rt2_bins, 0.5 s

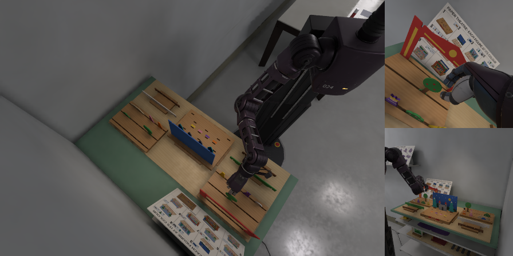R 495 -307 1024, 5 -5 -100, 85 -53 6, 17, tips 13 24 104, 20 54 105, 6 54 105, -8 34 56, -18 33 50. Base. Camera 660 -472 1953, -42 -6 -90, -14 99 0

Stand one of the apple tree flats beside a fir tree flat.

0 147 126 117 129 129 130 202 128 128 128 128 128 128 128 128 128 128 128 128 128 128 128 128 128 128
